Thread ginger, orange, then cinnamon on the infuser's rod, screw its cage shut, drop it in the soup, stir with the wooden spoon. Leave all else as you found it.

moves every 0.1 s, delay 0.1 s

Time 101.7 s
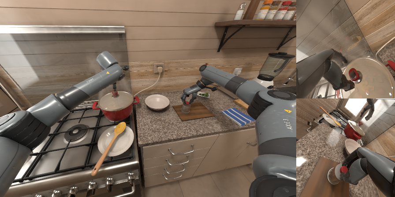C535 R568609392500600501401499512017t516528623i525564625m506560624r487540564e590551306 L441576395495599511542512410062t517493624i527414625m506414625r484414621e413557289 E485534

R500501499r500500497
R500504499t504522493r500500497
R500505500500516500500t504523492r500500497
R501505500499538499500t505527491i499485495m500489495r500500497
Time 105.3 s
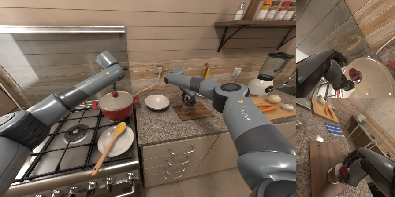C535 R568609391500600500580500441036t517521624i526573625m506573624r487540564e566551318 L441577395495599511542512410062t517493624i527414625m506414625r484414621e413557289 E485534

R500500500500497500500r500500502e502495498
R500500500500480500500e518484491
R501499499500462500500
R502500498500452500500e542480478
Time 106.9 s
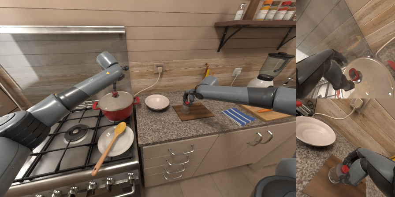C535 R569609391500600500476500597036t517521624i526573625m506573624r487540566e606539286 L441577395495599511542512410062t517493624i527414625m506414625r484414621e413557289 E485534

R501499502500466500500
R500498502500463500500e493514515
R499499501500460500500
R499501500500457500500
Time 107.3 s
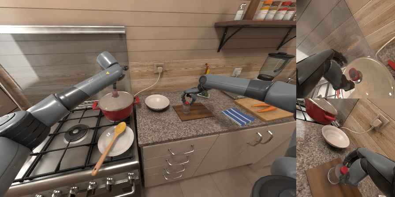C535 R569609392500600500429500570036t517521624i526573624m506573624r487540566e603541290 L441577395495599511542512410062t517493624i527414625m506414625r484414621e413557289 E485534

R499499501500452500500
R499500501499456500500
R499501500499474500500
hold
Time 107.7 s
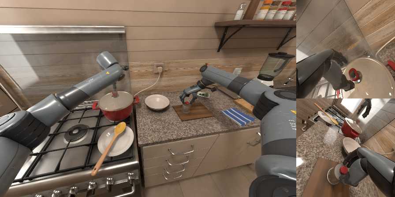C535 R568609392499600501401499515036t517521624i526573624m506573624r487540566e593550303 L440577395495599511542512410062t517493624i527414625m506414625r484414621e413557289 E485534

hold
R501499498500500500500
hold
hold
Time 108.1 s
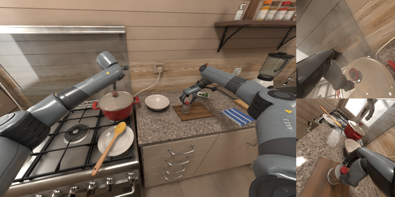C534 R568609392499600501401499512036t517521624i526573624m506573624r487540566e590551306 L440576395495599511542512410062t517493624i527414625m506414625r484414621e412557289 E485534

hold
Rt500502500m500499500
Rt500505500i500496500m500495500
Rt500505500
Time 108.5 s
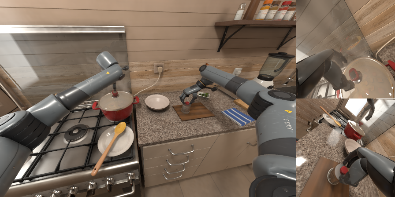C535 R568609392500600501401500512034t517522624i526573624m506572624r487540566e591551305 L441576395495599511542512410062t517493624i527414625m506414625r484414621e413557289 E485534

Rt500505500i500496500m500495500
Rt500504500i500496500m500495500
Rt500501500m500495500
Rt500498500i500496500m500495500
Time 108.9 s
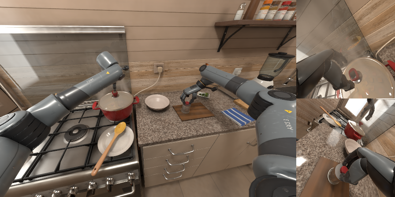C535 R568609392500600501401500512023t517527624i525567624m506566624r487540566e591551305 L441576395495599511542512410062t517493624i527414625m506414625r484414621e413557289 E485534

Rt500498500i500496500m500495500
Rm500498500
Ri500496500m500501500
Rt500506499i500499500m500498499
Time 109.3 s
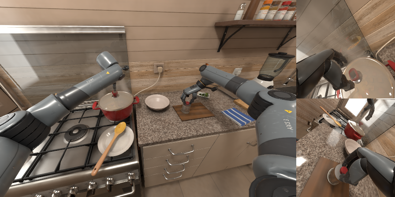C535 R568609392500600501401500512022t517524624i525564624m506562625r487540566e591551306 L441576395495599511542512410062t517493624i527414625m506414625r484414621e413557289 E485534

Rt501518496i500494498m500492497r500500498
Rt503527491i499489496m500487495r500500497
Rt502522493m500490496r500500497
Rt503522493i499488496m500489496r500500497
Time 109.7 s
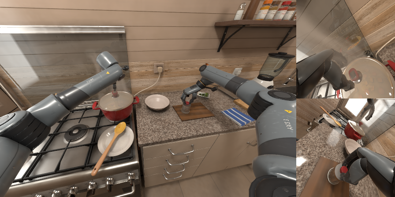C535 R568609392500600501401500512016t517529623i525563624m506560624r487540564e591551305 L440576395495599511542512410062t517493624i527414625m506414625r484414621e413557289 E485534

R500501500r500500497
R500504500500501500500r500500497
R500505500500518500500
R501504499499540499500t503525492i499487496m500489495r500501497
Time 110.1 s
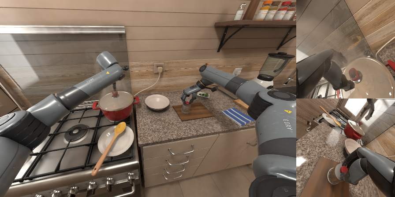C535 R568609392500600501401499516016t517528623i525563624m506559624r487540560e591551306 L441576395495599511542512410062t517493624i527414625m506414625r484414621e413557289 E485534

R502504498499547500500t503528490i499485495m500488494
R502505498500544500500t504531488i499483494m500486493r500501498e522480469
R501505498500540500500r500501499e514481476
R500505498500538501500r500501499
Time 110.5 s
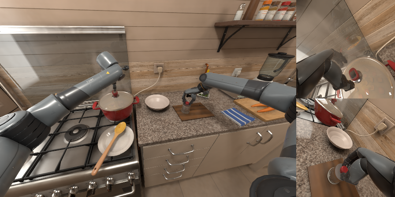C534 R569609393501600500431500573015t516529623i525563624m506559624r487541558e602544293 L441576395495599511542512410062t517493624i527414625m506414625r484414621e413557289 E485534

R500505498500536501500r500501499
R500505498500535500500
R499505498500537500500
R499505498500539500500
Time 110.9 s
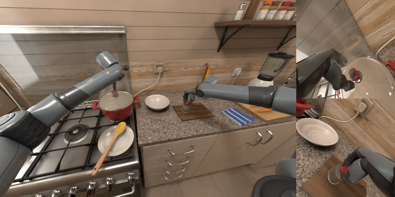C534 R569609392500600500479500598015t516529623i525563624m506559624r486542557e606540286 L441576395495599511542512410062t517493624i527414625m506414625r484414621e413557289 E485534

R499505499500542500500
R499504499500548500500
R499504499500552500500
R499504500499553500500e475505532
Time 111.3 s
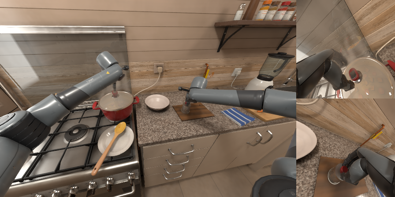C534 R569609392499600501545499590015t516529623i525563624m506559624r486542557e604542290 L441576395495599511542512410062t517493624i527414625m506414625r484414621e413557289 E485534

R499504500499555500500e469505535
R499504500499554499500e465508535
R499504501499554499500e460508534
R499504501499554499500t506530488e456508532
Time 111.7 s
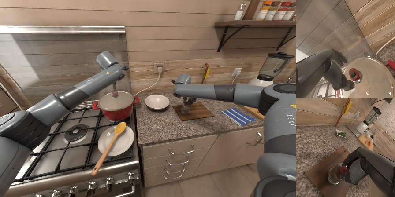C534 R569609392499600501596501529015t516529623i525563624m506559624r486542557e592544304 L441576395495599511542512410062t517493624i527414625m506414625r484414621e413557289 E485534

R499503501499554500500e455512528
R499503501499552500500
R499503500499546500500
R499500499499526499500e471506511
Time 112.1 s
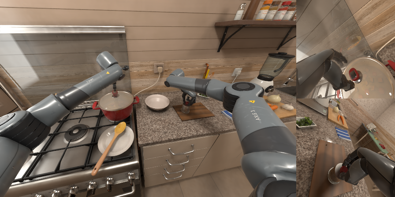C535 R568609392499600501588501453015t517529623i525563624m506558624r486542557e573549316 L441576395495599511542512410062t517493624i527414625m506414625r484414621e413557289 E485534

R499498499t503521493i499489496m500492496
R500498499500501500500t500505499i500497499m500498499
Rt499499500i500501500m500501500
R500498500t499499500i500501500m500501500
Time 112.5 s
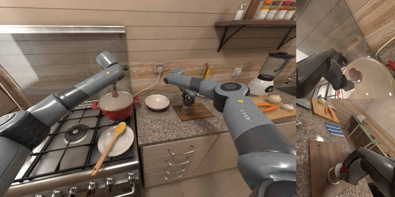C535 R568609391500600500580501440018t517528624i525564624m506559624r486542557e566550318 L440576395495599511542512410062t517493624i527414625m506414625r484414621e413557289 E485534

Rt500499500i500502500m500501500
Rt500498500i500502500m500502500
Rt500494500i501507500m500509500r500499502
Rt500494500i501508500m500513499r500499505
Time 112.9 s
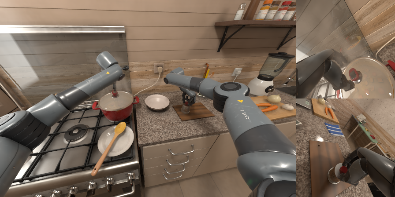C535 R568609391500600501580500440023t517525624i525567625m506562625r486542557e566550318 L441576395495599511542512410062t517493624i527414625m506414625r484414621e413557289 E485534

Rt500496500i501505500r500499505
Rt500499500i500501500m500504500r500499506
R500500500500494500500r500499505e505494498
R500500500500476500500r500499504e521482490
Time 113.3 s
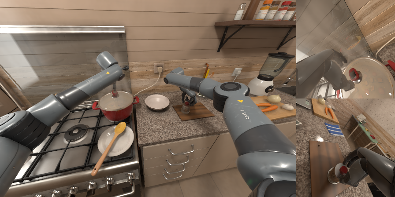C535 R568609391500600501581500441036t517520624i526573625m506574624r487541563e566550318 L441577395495599511542512410062t517493624i527414625m506414625r484414621e413557289 E485534

R501500499500459500500
R502500497500450500500r500500501
R502500498500448500500
R501500499500447501500
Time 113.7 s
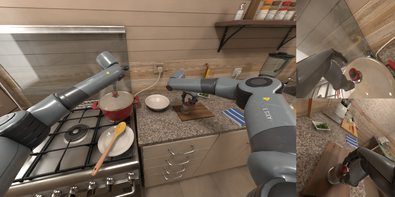C535 R568609391500600500600500500036t517521624i526573625m506573624r487540566e579543312 L441576395495599511542512410062t517493624i527414625m506414625r484414621e413557289 E485534

R500501500500447501500
R500500500501447501500
R500499500501447501500
R501499500501447501500e525494468
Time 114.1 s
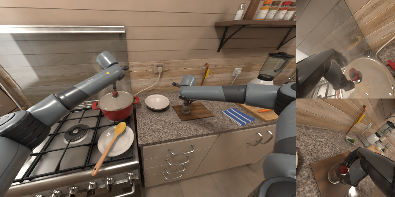C535 R568609391500600500569500572036t517521624i526573625m506573624r487540566e596540298 L441577395495599511542512410062t517493624i527414625m506414625r484414621e413557289 E485534

R501499501501447501500
R501499501501454501500
R501500501500460500500
R501500502500463500500
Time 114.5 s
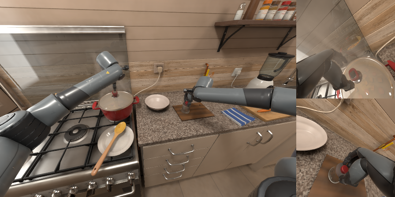C535 R568609391500600500502500600036t517521624i526573625m506573624r487540566e605539287 L440576395495599511542512410062t517493624i527414625m506414625r484414621e413557289 E485534

R501499502500465501500
R501499502500466501500
R501499501500465500500
R500499501500462500500e493514515
